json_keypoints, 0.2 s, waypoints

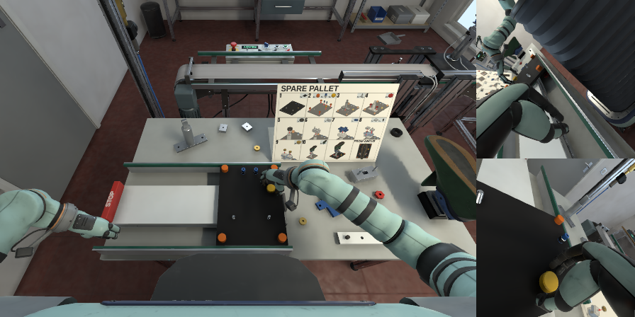R 392 -109 84, 0 0 -100, 71 71 0, 42, tips 13 12 105, 20 66 106, 5 66 105. L 224 347 124, 0 0 -100, -1 100 0, 0, tips 12 -31 104, 13 -48 106, 6 -36 62. Base. Head 0 54. Camera 74 1 718, 57 0 -82, 0 -100 0
{"right": {"points": [391.5, -109.1, 204.0, 370.2, -130.6, 83.9, 413.6, -87.0, 84.1], "thumb": [12.7, 12.2, 104.6], "index": [20.0, 66.4, 105.6], "middle": [5.2, 66.4, 105.4]}, "left": {"points": [223.9, 347.5, 244.5, 223.5, 357.4, 124.5, 223.7, 337.4, 124.5], "thumb": [12.2, -30.7, 104.2], "index": [13.3, -48.2, 105.7], "middle": [5.6, -36.5, 62.1]}, "base": [0.0, 0.0, 0.000], "head": [0.001, 0.948]}

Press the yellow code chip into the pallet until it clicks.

{"right": {"points": [392.2, -109.4, 215.6, 370.8, -131.0, 95.5, 414.2, -87.4, 95.7], "thumb": [12.3, 11.6, 104.6], "index": [20.0, 66.1, 105.7], "middle": [4.6, 66.1, 105.3]}, "left": {"points": [223.6, 347.7, 244.5, 223.3, 357.5, 124.5, 223.5, 337.5, 124.5], "thumb": [12.3, -30.2, 105.1], "index": [13.0, -47.9, 105.6]}, "base": [0.0, -0.1, 0.000]}
